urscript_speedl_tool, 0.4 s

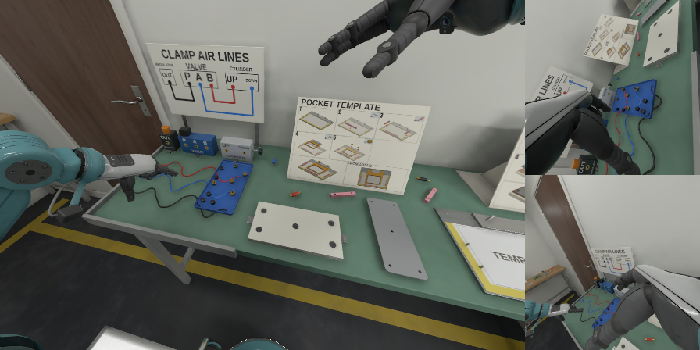R 108 45 266, -82 55 -14, -14 3 99, 96, tips 15 -12 123, 21 106 124, 4 106 125. L -288 336 319, -12 94 31, -75 12 -65, 72, tips 15 12 123, 16 -105 124, 6 -44 74. Base. Head 13 43. Camera 490, 0 69 73, 100 0 0

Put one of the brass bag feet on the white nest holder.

speedl(in_tool([0.000, 0.000, 0.000, 0.00, 0.00, 0.00]), a=5) # right
rq_move(0) # right
set_thumb([0.000, 0.000, 0.000]) # right
set_index([0.000, 0.000, 0.000]) # right
set_middle([0.000, 0.000, 0.000]) # right
speedl(in_tool([-0.004, -0.052, 0.010, 0.00, 0.00, 0.00]), a=5) # left
rq_move(83) # left
set_thumb([0.000, -0.017, 0.005]) # left
set_index([-0.003, 0.018, 0.004]) # left
set_middle([0.000, 0.000, 0.000]) # left
set_base([0.000, 0.000, 0.000])
set_head([0.00, 0.00])
